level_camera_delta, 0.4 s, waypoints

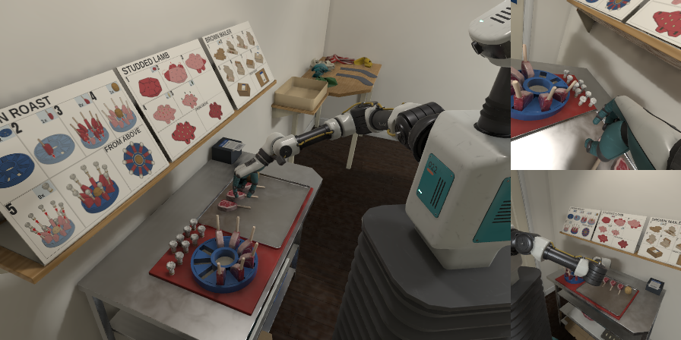R -24 744 985, -12 97 -20, -95 -17 -25, 17, tips 15 25 124, 15 69 125, 6 43 74, -10 40 66, -21 39 60. Base. Camera 884, 2 54 84, 100 -3 0

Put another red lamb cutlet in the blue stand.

R510520560492558486499t500500500i500500500m500500500r500500500l500500500 B500500500
